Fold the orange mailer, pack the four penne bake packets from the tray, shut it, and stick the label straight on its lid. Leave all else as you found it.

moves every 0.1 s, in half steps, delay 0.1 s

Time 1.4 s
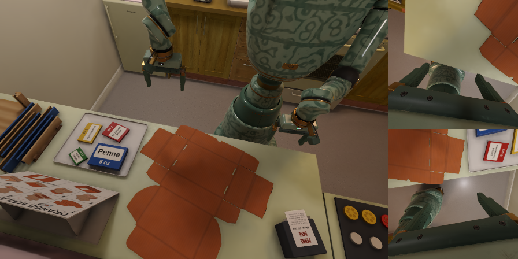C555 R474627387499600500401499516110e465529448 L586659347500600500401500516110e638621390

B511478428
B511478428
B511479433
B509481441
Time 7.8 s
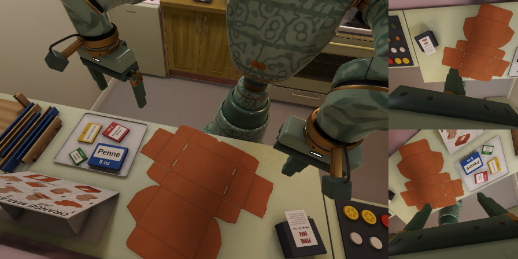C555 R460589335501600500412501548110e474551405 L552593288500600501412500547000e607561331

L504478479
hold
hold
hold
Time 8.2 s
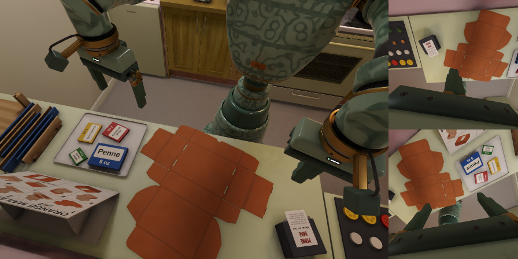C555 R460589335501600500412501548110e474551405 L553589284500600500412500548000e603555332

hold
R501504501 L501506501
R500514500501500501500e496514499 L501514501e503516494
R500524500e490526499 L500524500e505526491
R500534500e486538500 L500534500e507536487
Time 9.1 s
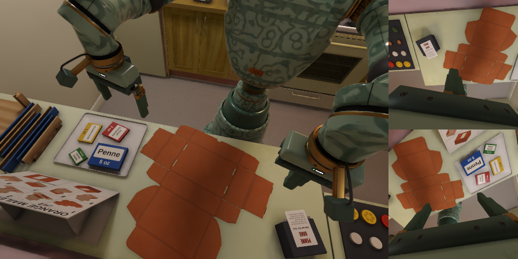C555 R460601335500600500412500548110e470563405 L553601284500600500412500548000e607567328

R500530500e484532499 L500530500e507532484
R501536501501500499500e483538500 L501534501503500500500e508536483
R501542501e480544500 L501540501e509540481
R501544501e479546502 L500546500e512544481
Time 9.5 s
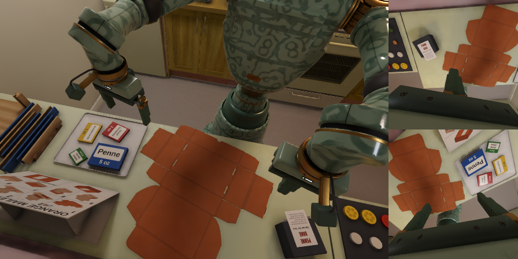C555 R460607334500600501412500548110e468569405 L553607284500600500412500548000e608573326

R500544500e479544502 L500544500e512542481
R499540501e480542500 L501540501e512540481
R500542503e480542500 L501542501500500500500e512540481
R501540501e480540500 L500540500e511538483
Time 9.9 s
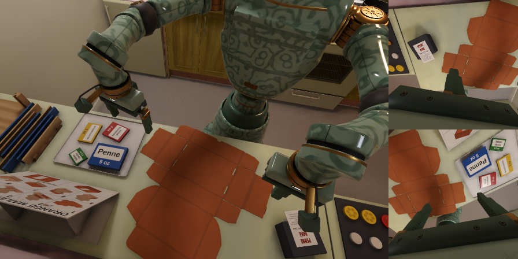C555 R460617334500600501412500548110e464578405 L552617284500600501412500548000e611582322

R501540501e480538500 L500540500e511536483
R501538501e482538499 L501538501e511534483
R501538501e482536499 L501536501e511532483
R501538501e482536499 L500538503e509534481
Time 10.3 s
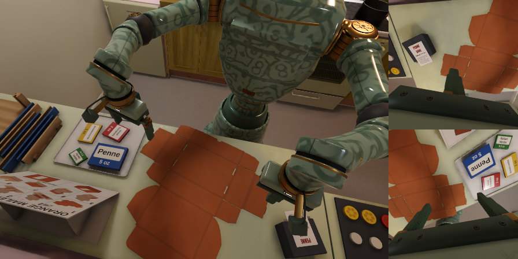C555 R460627334500600501412500548110e458589405 L552627284501600501412500548000e614591317

R501542501e482538499 L500542503e509536481
R500540500e482536499 L501540501e509534481
R501540501e482536499 L501538501e509534481
R500536503e482534499 L501536501e508532483
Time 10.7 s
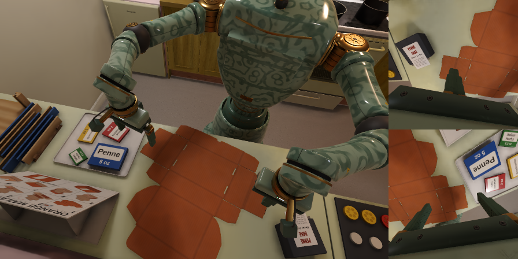C555 R460635334500600501412500548110e456595406 L552634284501600501412500548000e616597314

R500536503e483532498 L501538501e508530483
R501532501e483530498 L501534501e508528483
R501536501e483534498 L501536501e508530483
R501538501e483532498 L500538500e508530483
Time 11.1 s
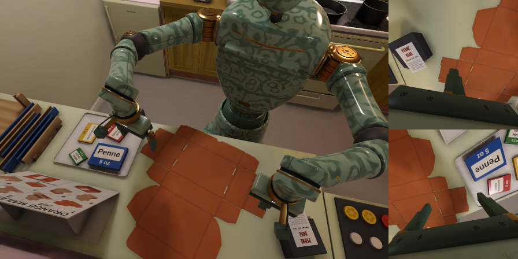C555 R460642334500600500412500548110e452602406 L553642284500600501412500548000e618603311

R500538503e483532498 L501538501e508528483
R503536503e483530498 L501536501e508528483
R501536501e483528498 L500534503e508526483
R500530503e483526498 L503530503e508522483
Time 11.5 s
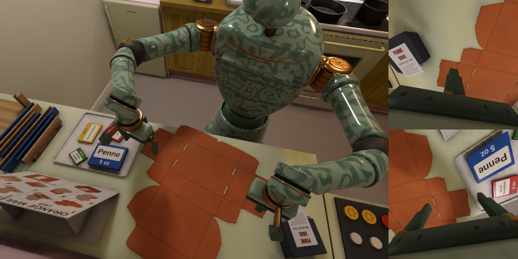C555 R460651334500600500412500548110e447610405 L552652284500600501412500548000e620611306

R502522504e484522499 L502522504e507516484
R502512504e489510500 L503512503e507506490
R503502503e496498502 Le504496496
L500498503499500501500
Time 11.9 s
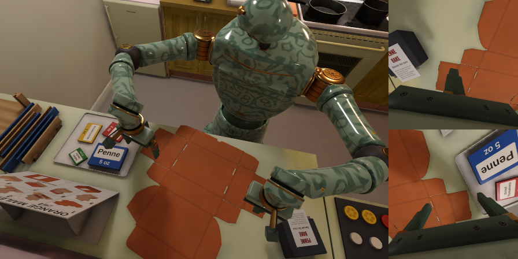C555 R460656335500600500412500548110e445613406 L553656284500600501412500548000e621613304

R501498501 L500498503
hold
hold
R499512499500500500460 L497524494
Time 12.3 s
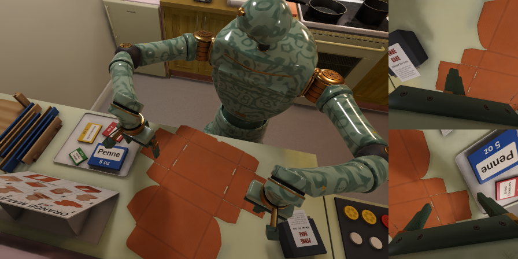C555 R460655335500600500412500548110e445612406 L553655285500600500412500548000e622612304

R497524494500500500460 L493548490
R494540489500500500460 L490562487
R493548487500500500460 L488562486
R493552487499500501460 L488572489
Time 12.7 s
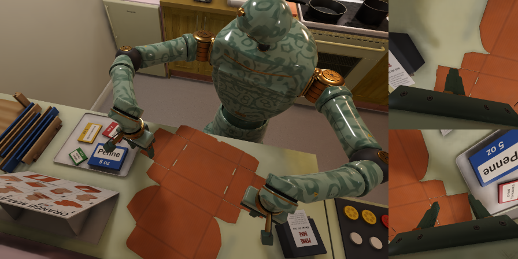C555 R460660333500600500412500548059e445615405 L551664283500600500412500548000e620617304

R493554487499500501469 L487582490
R494554486 L491566495
R497550489 L496538499
R500540494 L501516501
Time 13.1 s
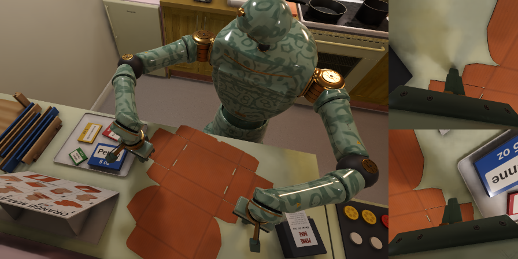C555 R458672330500600500412500547000e446621403 L549679280500600500412500548000e617626304

R501532496
R501528496 L501516501501500499500
R501524499
R499514499
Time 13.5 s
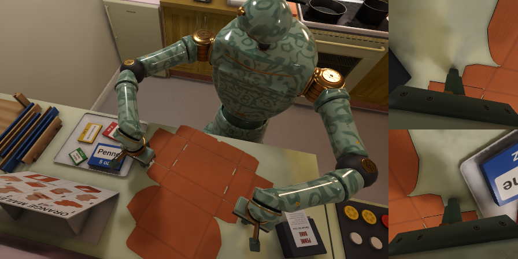C555 R458679330500600500412500547000e447626402 L549679280500600499412500548000e617626304

hold
hold
R513510498503500500500 L493510507500500497500
R524504495503500503500 L486504514
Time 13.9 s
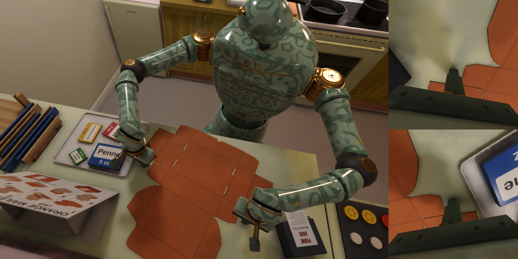C555 R458679330499600500412499548000e447626402 L549679280500600499412500548000e617626304

R531504494 L481504517501500499500
R524500492500500497500 L482500516
R515488495496500490500 L487488510504500507500
R510470496493500485500 L490472507509500514500
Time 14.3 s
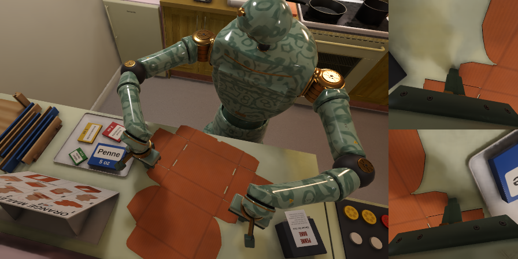C555 R462679328498600500412498548000e448625400 L546678283501600499412502547000e615626304

R517452494490500479500 L486452512512500520500
R524446490490500479500 L481446515510502521500
R521464490491498486500 L481462515509500514500
R513484495497498494500 L489484509
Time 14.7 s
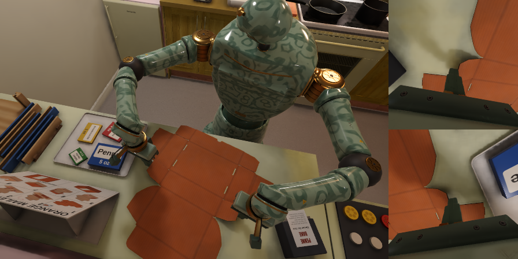C555 R465670327511599494413512548000e446623402 L544670284489599505413488547000e618624304

R494502506501500501500 L507500498499500499500
R480514512503500506500 L520514491497502494500
R480534512504500507500 L521532490496500493500
R490548507504500507500 L513546495496500493500
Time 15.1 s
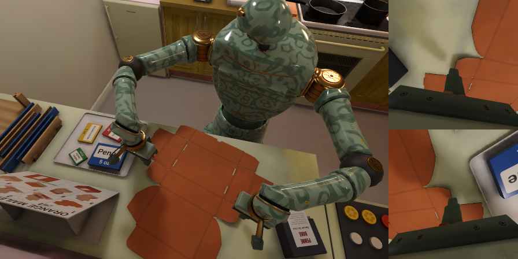C555 R462672328508600496412509547000e446624403 L546672283492600504412491547000e619624304

R503532500 L500532503
R508506497 L490504507
R508492497 L480474512503500506500
L473462516507500513500
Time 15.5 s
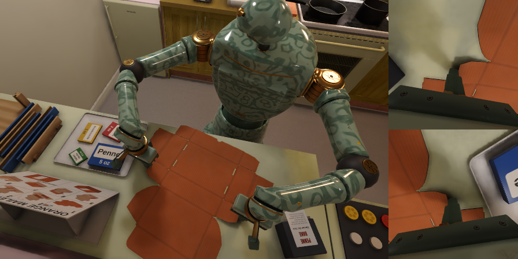C555 R463676328506600497412507547000e446625402 L545675283493600504412492547000e617625304

R506500500500500500500 L461460524509500514500
L450468529506500511500
L441474535504500507500
L440482534
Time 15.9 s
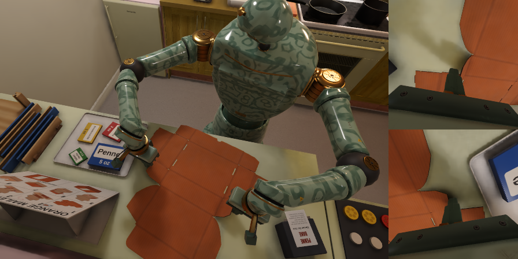C555 R463676328506600497412506547000e446625402 L538668287486599508413484547000e615623304

L446490531
L448506531
R500498500 L454520528
R501496499 L461528524
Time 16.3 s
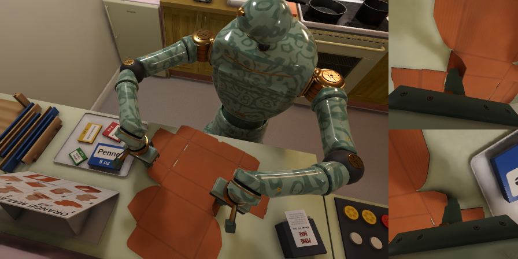C555 R463676328506600497412507547000e446625402 L526667294486599508413483547000e605622305

R511478494496500493500 L472532518
R524458490493500487500 L480532512
R532454484493500487500 L489530506
R541460478494500489500 L494526506
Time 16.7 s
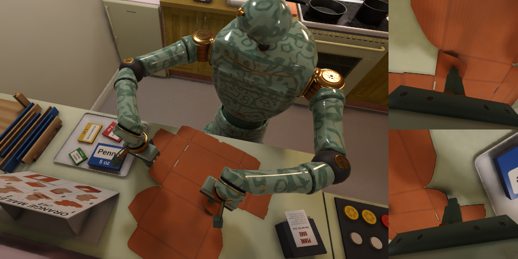C555 R467670326512599493413514547000e447623401 L520675297485599508413483547000e599626307

R547472473 L499514504
R553482473 L500506503
R556494470
R557502469
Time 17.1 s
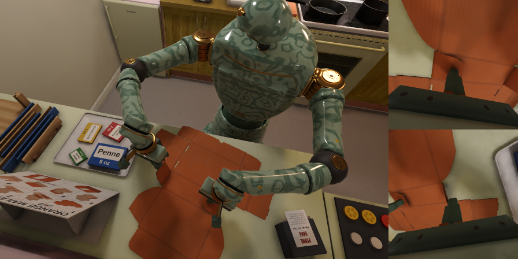C555 R478665320515598492413517547000e451621395 L520676297485599508413483547000e599627307

R552520472
R543536478
R531542485
R521538490
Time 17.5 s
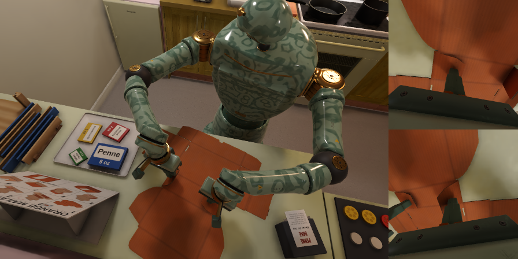C555 R487671315515598492413517547000e455624389 L520676297485599508413483547000e599627307

R511534494
R506528497
R501516499
R500506500
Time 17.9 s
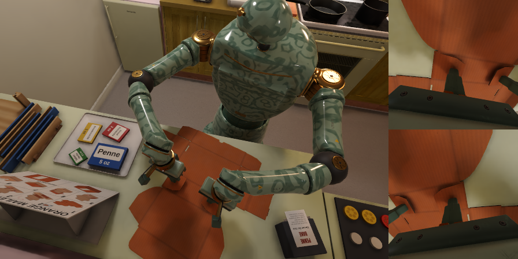C555 R489677314515598492413518547000e456627388 L520676297485599508413483547000e599627307

R500506500 L500510503
R503510500 L503514503
R520510500 L521516501
R540510499 L540516502
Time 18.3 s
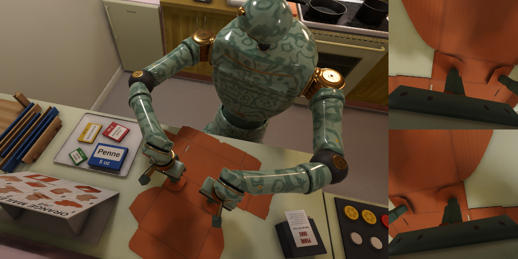C555 R489677314515598491413517547000e457627388 L521676297484598508413483547000e600627307

R537510499 L537516499
hold
R507510498501500499500
R506510500 L506516500
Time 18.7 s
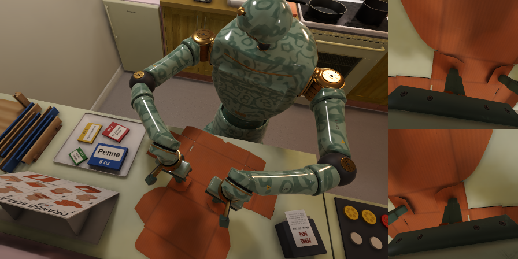C555 R493677314515599491413517547000e458627387 L525676297484598508414482547000e605628306

hold
R506506500 L507512498
R507484504503500500500 L514490500
R507456513 L526462502500500494500
R505428538503500506500 L544430515496500493500
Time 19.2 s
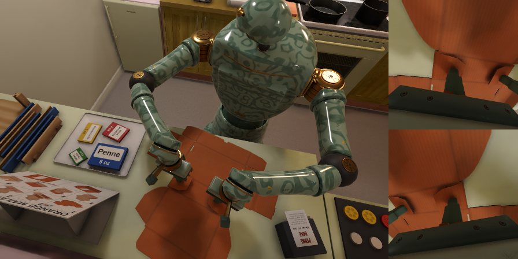C555 R494674315514599493413516547000e457624387 L528674297486599508413483547000e607625305

R503420569504498507500 L562420531494500492500
R495444595504498507500 L567446534
R484476604504500507500 L561478528500500494500
R469498587506500506500 L556494526500500494500e545496499
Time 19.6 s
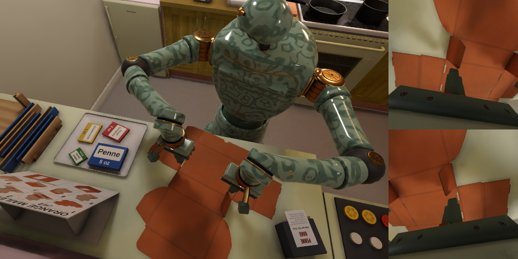C555 R493662332509599494412510547000e449615397 L540662303489599505413488547000e617617304

R459504560 L556494523500500494500
R454508545504500504500e476510546 L558500509498500496500
R454510542504500504500 L559504493498500496500
R454508539504500504500 L559508485498500496500
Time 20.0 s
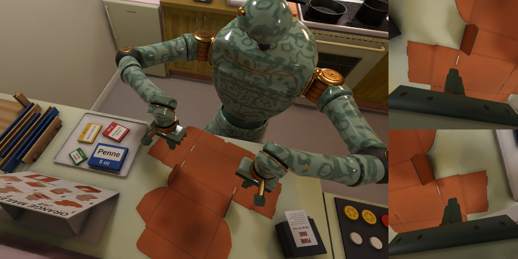C555 R485663342506600496412507547000e444616406 L550662305492600504412491547000e625617304

R454508539 L560508483497500494500
R453510538502500504500 L560508483497500494500
R453512538502500504500 L559508482498500496500
R456516538503500506500 L559510482498500496500
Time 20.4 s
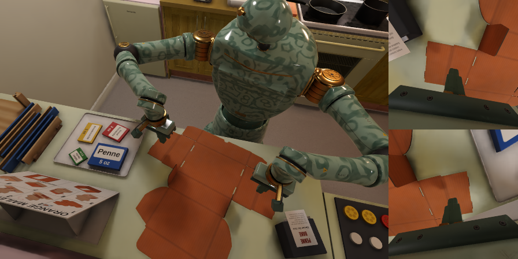C555 R474666351503600498412504547000e440617418 L564664301495600502412494547000e638617306

R458522538 L558512480498500496500
R460524536503500503500 L555516483498500496500
R461526535503500503500 L553522485498500496500
R471534528 L555524486498500496500
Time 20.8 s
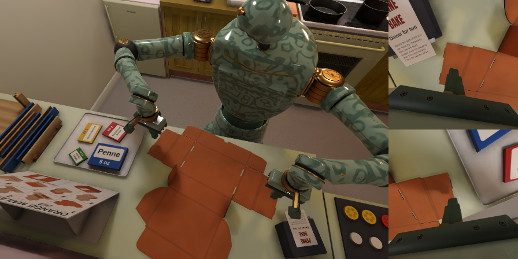C555 R466670357501600499412502547000e438619425 L574667297497600501412497547000e646619308

R483542517 L552526486498500496500
R493542507501500501500 L539534491498500496500
R499534501 L523542497
R501520501 L510542501
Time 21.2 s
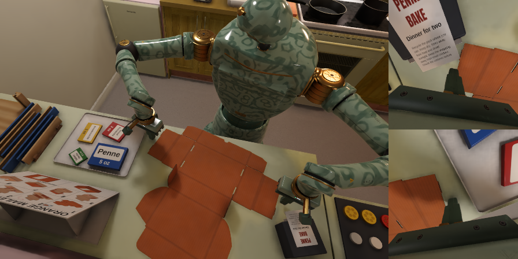C555 R462679360500600500412500547000e437624429 L584675295500600500412500547000e654623311

R501508501 L503534500
R501508501500500500500 L499520499
hold
R501508501
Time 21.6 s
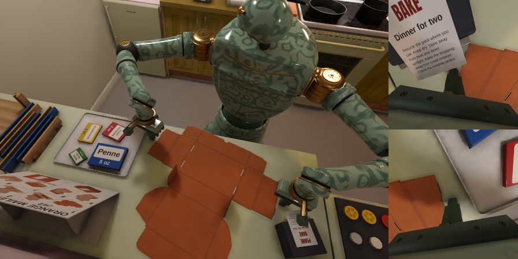C555 R462679360499600499412500547000e437624429 L584679295500600500412500547000e655624312

hold
R503508500 L499508501
R513506498503500500500 L496506504500500497500
R522506494504500501500 L492504509
R530504492 L487504510500500497500
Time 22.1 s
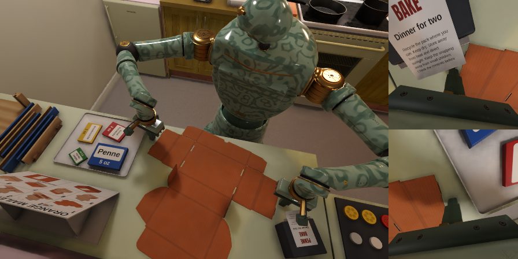C555 R463679360498600500412498547000e437624429 L584679295501600499412502547000e654624311

R524502492500500497500 L486502512501500501500
R514488494496500490500 L486488509506500508500
R511472494491498483500 L487472507509500517500
R520454491490500479500 L482452510510500521500
